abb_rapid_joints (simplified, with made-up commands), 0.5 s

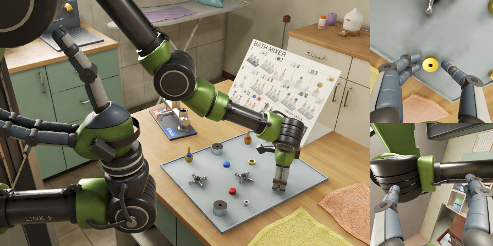R joints 2 -45 135 0 95 0, 76 -220 1464, -72 3 69, -69 2 -72, 126, tips 0 -75 146, 12 74 147, -12 74 147. L joints -9 29 39 -44 -62 -87, 619 208 883, 0 0 -100, 43 90 0, 40, tips 0 29 145, 12 -28 147, -12 -28 147. Torso joints 843. Base. Camera 220 -660 1666, 10 84 -53, 99 -11 0
T_ROB_R: MoveAbsJ [2.1,-44.6,135.2,-0.2,95.5,0.0], v10, fine, tool0;
T_ROB_R: g_MoveTo 126.1;
T_ROB_R: Set_thumb [0.0,-74.9,145.6];
T_ROB_R: Set_index [11.5,73.7,146.7];
T_ROB_R: Set_middle [-11.5,73.7,146.7];
T_ROB_L: MoveAbsJ [-8.7,28.6,38.6,-44.3,-62.3,-86.8], v10, fine, tool0;
T_ROB_L: g_MoveTo 39.8;
T_ROB_L: Set_thumb [0.0,28.7,144.9];
T_ROB_L: Set_index [11.5,-28.4,146.6];
T_ROB_L: Set_middle [-11.5,-28.0,146.5];
Set_torso [843.4];
Set_base [0.0,0.0,0.0];

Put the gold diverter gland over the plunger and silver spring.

T_ROB_R: Set_index [11.5,73.6,146.8];
T_ROB_R: Set_middle [-11.5,73.6,146.8];
T_ROB_L: g_MoveTo 26.3;
T_ROB_L: Set_thumb [0.0,21.5,145.7];
T_ROB_L: Set_index [11.5,-20.6,146.5];
T_ROB_L: Set_middle [-11.5,-20.2,146.5];
Set_base [-0.2,0.1,0.0];
